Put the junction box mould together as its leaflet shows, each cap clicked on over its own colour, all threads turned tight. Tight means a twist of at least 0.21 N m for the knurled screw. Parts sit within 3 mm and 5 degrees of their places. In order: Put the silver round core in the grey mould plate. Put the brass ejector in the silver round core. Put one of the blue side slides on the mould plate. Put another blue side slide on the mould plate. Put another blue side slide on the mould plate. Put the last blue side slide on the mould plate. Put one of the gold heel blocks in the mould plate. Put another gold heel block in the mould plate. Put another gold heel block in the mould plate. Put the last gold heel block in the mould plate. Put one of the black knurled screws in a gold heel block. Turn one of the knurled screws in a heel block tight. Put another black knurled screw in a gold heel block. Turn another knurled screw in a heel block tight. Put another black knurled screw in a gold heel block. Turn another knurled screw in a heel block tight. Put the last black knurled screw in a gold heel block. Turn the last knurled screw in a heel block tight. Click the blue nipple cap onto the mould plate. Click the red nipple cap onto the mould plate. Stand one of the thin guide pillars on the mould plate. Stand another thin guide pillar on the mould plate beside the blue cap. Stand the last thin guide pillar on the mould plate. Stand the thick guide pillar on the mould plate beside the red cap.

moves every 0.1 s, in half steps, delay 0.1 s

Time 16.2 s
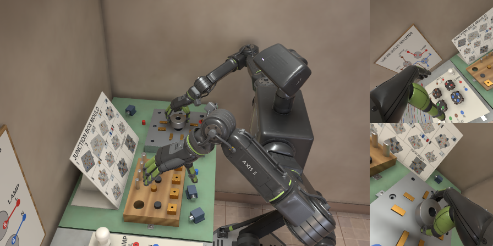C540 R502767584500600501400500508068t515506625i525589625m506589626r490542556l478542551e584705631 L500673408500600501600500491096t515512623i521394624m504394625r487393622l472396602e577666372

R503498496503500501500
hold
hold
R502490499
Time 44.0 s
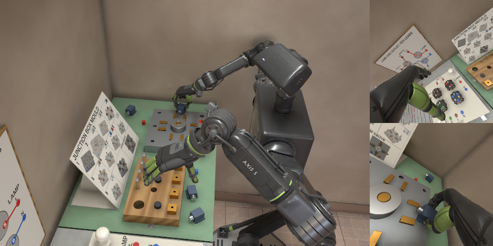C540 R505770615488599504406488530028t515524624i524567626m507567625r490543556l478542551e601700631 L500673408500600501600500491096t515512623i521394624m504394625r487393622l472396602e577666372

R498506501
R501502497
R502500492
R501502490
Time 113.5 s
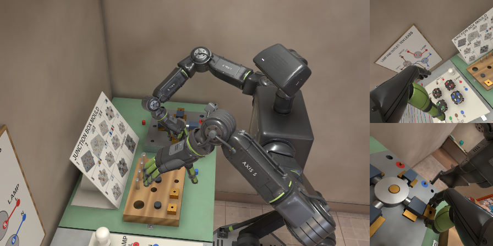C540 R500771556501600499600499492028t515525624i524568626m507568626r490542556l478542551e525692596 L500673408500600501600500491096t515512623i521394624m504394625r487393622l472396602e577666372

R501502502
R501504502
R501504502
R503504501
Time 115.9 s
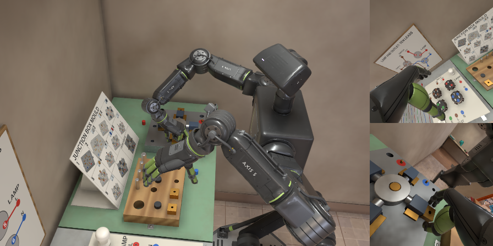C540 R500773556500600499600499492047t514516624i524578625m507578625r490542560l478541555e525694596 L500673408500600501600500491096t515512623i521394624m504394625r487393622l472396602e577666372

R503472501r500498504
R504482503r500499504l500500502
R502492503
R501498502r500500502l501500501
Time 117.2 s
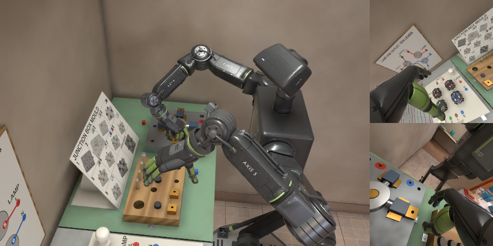C540 R500763541500600500595500468048t515515624i524578625m506579625r490540566l479539559e523689592 L500673408500600501600500491096t515512623i521394624m504394625r487393622l472396602e577666372

R502496377498560501500e481492462
R502496377498560501500
R501498380498560501500
R501500380498560501500
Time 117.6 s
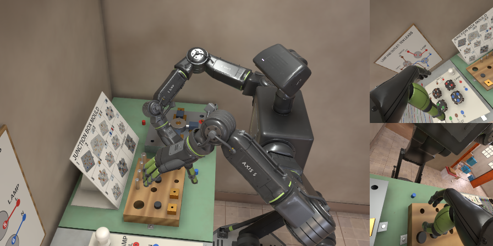C540 R499762514500600500572500431048t515515624i524578625m506579625r490540566l479539559e519687583 L500673408500600501600500491096t515512623i521394624m504394625r487393622l472396602e577666372

R501504380498562501500
R500506378498562501500
R501506380499560503500
R501506383499558503500
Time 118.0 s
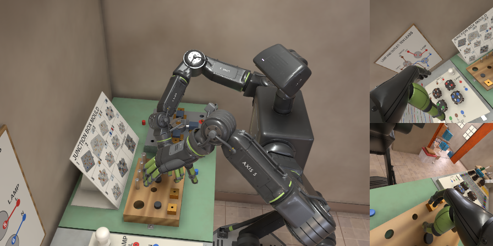C540 R499763488500600501535501406048t515515624i524578625m506579625r490540566l479539559e515681568 L500673408500600501600500491096t515512623i521394624m504394625r487393622l472396602e577666372

R500506399497552504500
R500504418497542504500
R501504440498532501500e508476429
R500506459498522501500e506492449
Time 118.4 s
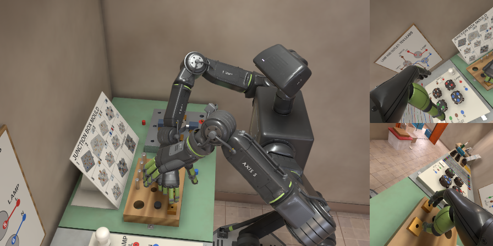C540 R499764467500600501501501400048t515515624i524578625m506579625r490540566l479539559e516673549 L500673407500600501600500491096t515512623i521394624m504394625r487393622l472396602e577666372

R501508477499512503500e502500467
R502510487499508503500e500504479
R502510495e499506489
R502508499
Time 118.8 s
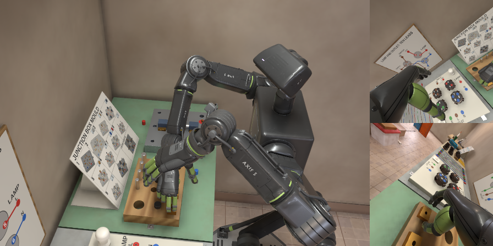C540 R499767462500600500491500400048t515515624i524578625m506579625r490540566l479539559e516674544 L500673408500600501600500491096t515512623i521394624m504394625r487393622l472396602e577666372

hold
hold
R504498503
hold
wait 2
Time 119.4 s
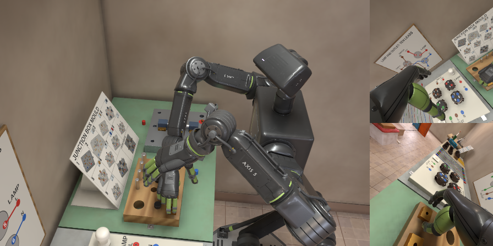C540 R499768462499600500491500400048t515515624i524578625m506579625r490540566l479539559e516674544 L500673408500600501600500491096t515512623i521394624m504394625r487393622l472396602e577666372

R500508500497500499500
R500520500496502497500
R501526502e490532503
R503522501
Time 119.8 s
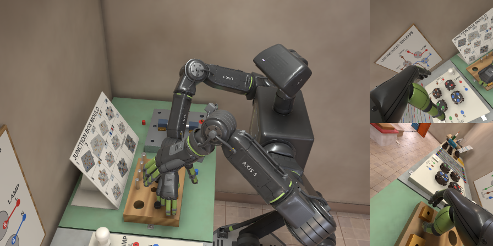C540 R498772462501600499490499400048t515515624i524578625m506579625r490540566l479539559e515678544 L500673408500600501600500491096t515512623i521394624m504394625r487393622l472396602e577666372

R503514501
hold
hold
hold
Rt500506500i500495500m500495500
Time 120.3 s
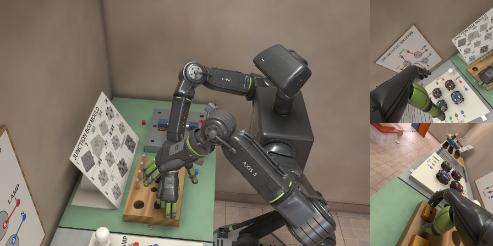C540 R499774461501600499490499400048t515515624i524578625m506579625r490540566l479539559e515680544 L500673408500600501600500491096t515512623i521394624m504394625r487393622l472396602e577666372

Rt500512500i500489500m500489500
Rt500512500i500489500m500489500
Rt500510500i500490500m500490500
Rt500505499i499499500m500499499r500500499
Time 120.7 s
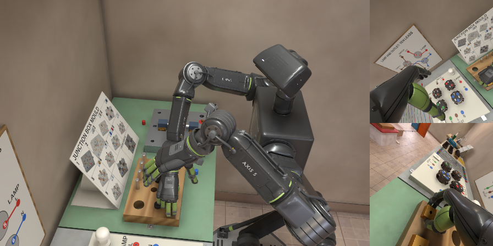C540 R498774461501600499490499400030t515524625i524569625m506569626r490540566l479539559e515680544 L500673408500600501600500491096t515512623i521394624m504394625r487393622l472396602e577666372

Rt501516495i498495498m500495497r500500497l500500498
Rt502526491i498490497m500490495
Ri499489497r500500497l501500497
Rt502526491i499485496m500486495r500500497
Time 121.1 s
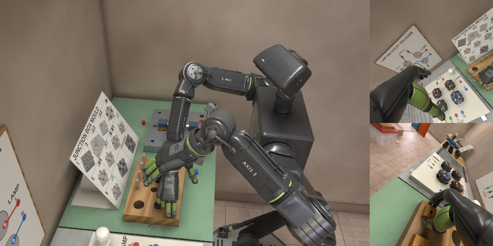C540 R498774462501600499490499400028t515526624i524570625m506570625r490540563l479539557e515680544 L500673408500600501600500491096t515512623i521394624m504394625r487393622l472396602e577666372

Rr500500497l501500498
Rr500500497l500500498
Rt503526491r500500497l500500498
hold
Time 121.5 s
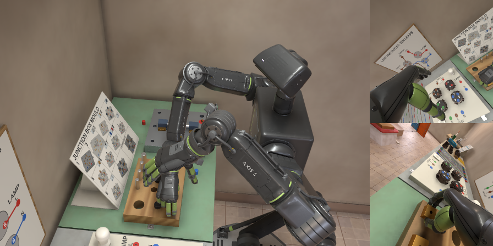C540 R498774461501600499490499400028t515526624i524569625m507569625r491540559l479540554e515680544 L500673408500600501600500491096t515512623i521394624m504394625r487393622l472396602e577666372

R504494503r500501498l500501498
R504478503e500494509
R502456503e500490521
R500434512r499501499l500501499e502484540
R496422530e505482557
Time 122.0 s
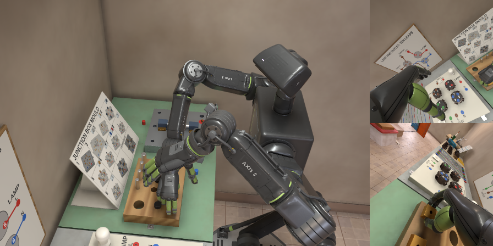C540 R499768462501600499490499400028t515526624i524569625m507569625r491541558l479541552e515678549 L500673408500600501600500491096t515512623i521394624m504394625r487393622l472396602e577666372

R486440570e506490584
R480470608500498500500r500501499l500501499e509506610
R475488627e515518616
R474494629
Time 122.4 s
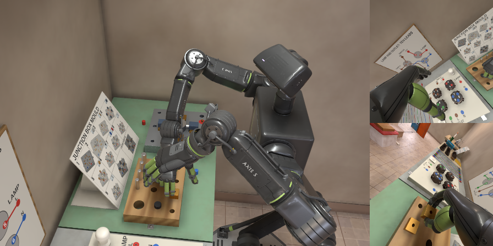C540 R495758479500600499491499400028t515526624i524569625m507569625r490542556l478542551e517677571 L500673408500600501600500491096t515512623i521394624m504394625r487393622l472396602e577666372

R475494627
R477494626
R476492624500498500500e542538596
R475492627e547540588
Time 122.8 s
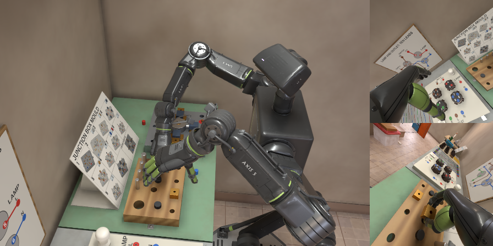C540 R489757506500600499491499400028t515526624i524569625m507569625r490542556l478542551e526684594 L500673408500600501600500491096t515512623i521394624m504394625r487393622l472396602e577666372

R474494629
R473496628
R472498626502498499500
R472498626
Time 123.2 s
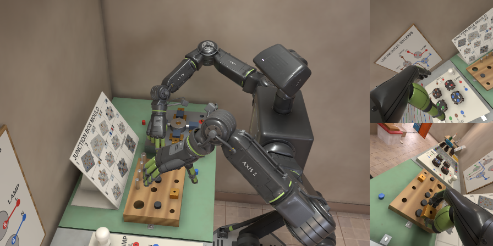C540 R483757534500600499492499400028t515526624i524569625m507569625r490542556l478542551e536690609 L500673408500600501600500491096t515512623i521394624m504394625r487393622l472396602e577666372

R474498625
R475498627
R475498627
R474500625
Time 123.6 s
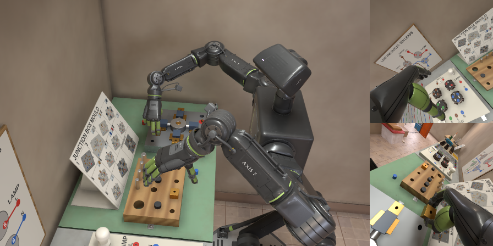C540 R477757561500600499492499400028t515526624i524569625m507569625r490542556l478542551e543694615 L500673408500600501600500491096t515512623i521394624m504394625r487393622l472396602e577666372

R474506618501498502500
R476514605
R485530568
R495542528502500499500
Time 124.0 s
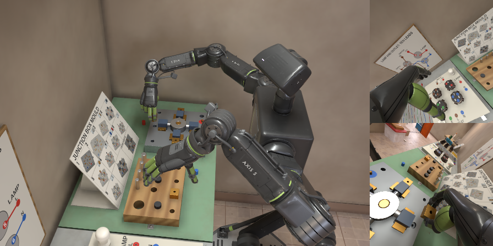C540 R472760585500600499493499400028t515526624i524569625m507569625r490542556l478542551e542699615 L500673408500600501600500491096t515512623i521394624m504394625r487393622l472396602e577666372

R500538504t504526491r500501500
R500524500
R502514499
R502506499
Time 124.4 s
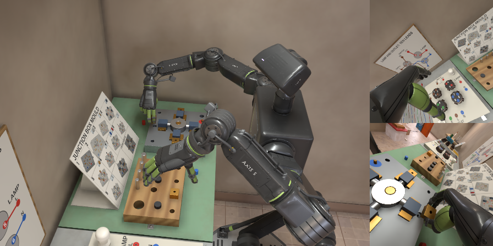C540 R472767587500600499493500400028t516526624i524569625m507569625r490543556l478542551e541702614 L500673408500600501600500491096t515512623i521394624m504394625r487393622l472396602e577666372

R502502499
hold
hold
hold
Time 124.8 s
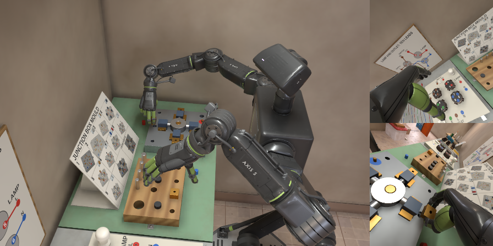C540 R471769587500600500493500400028t517526624i524569625m507569625r490543556l478542551e541702614 L500673408500600501600500491096t515512623i521394624m504394625r487393622l472396602e577666372

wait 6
R503496498
hold
hold
hold
R505502502
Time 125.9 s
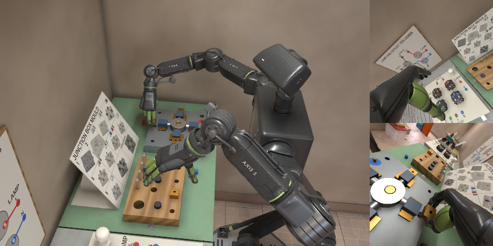C540 R472769587500600500493500400028t517526624i524569625m507569625r490543556l478542551e541702614 L500673408500600501600500491096t515512623i521394624m504394625r487393622l472396602e577666372

R510506501
R513508502
R511506503
R508504502e501496502
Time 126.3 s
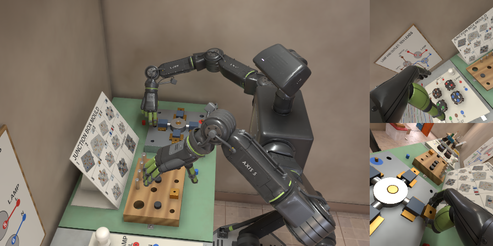C540 R473771587500600500493500400028t517526624i524569625m507569625r490543556l478542551e542703615 L500673408500600501600500491096t515512623i521394624m504394625r487393622l472396602e577666372

R507502501
Rt501527491m499487496
hold
hold
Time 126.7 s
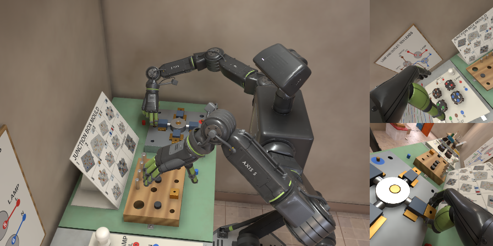C540 R474771587500600500493500400028t516526624i524569625m507569625r490543556l478542551e543702615 L500673408500600501600500491096t515512623i521394624m504394625r487393622l472396602e577666372

hold
hold
R503498501500498500500
R501500502
R501502502
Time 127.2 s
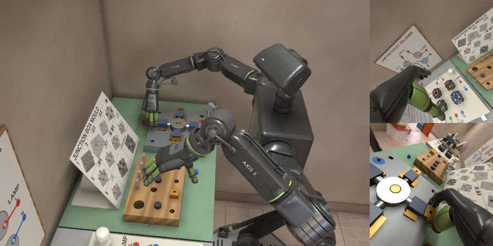C540 R474772587500600500494500400028t515526624i524569625m507569625r490543556l478542551e542702615 L500673408500600501600500491096t515512623i521394624m504394625r487393622l472396602e577666372

R502504499
R502504499
R502504499
hold
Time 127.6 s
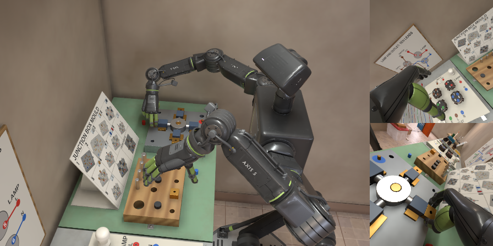C540 R474773587500600500494500400028t515526624i524569625m507569625r490543556l478542551e542703615 L500673408500600501600500491096t515512623i521394624m504394625r487393622l472396602e577666372

hold
hold
R503500501
R503502501
R503504501
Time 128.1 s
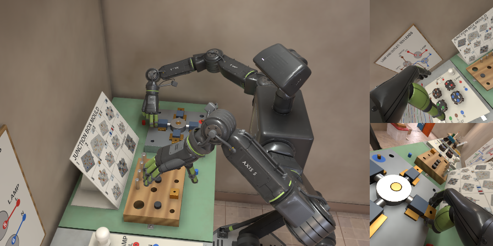C540 R474774587500600500494500400028t515526624i524569625m507569625r490543556l478542551e542703615 L500673408500600501600500491096t515512623i521394624m504394625r487393622l472396602e577666372

R502504499t503526491
R502502499
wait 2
Rt502514497i499493499m499493498
Rt500501500i500500501m500499500
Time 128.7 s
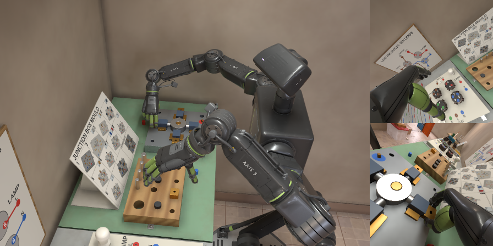C540 R474775587500600500494500400030t516524624i524569626m506569625r490543556l478542551e542704614 L500673408500600501600500491096t515512623i521394624m504394625r487393622l472396602e577666372

Rt500498500i500502500m500502500
R503498501t500496500i500504500m500504500
R503488501t500492500i500509500m500508500r500499502l500499501
R503474501t500492500i500507500r500499504l501498505
R501468502t500495500i499503500m500504500l500499503
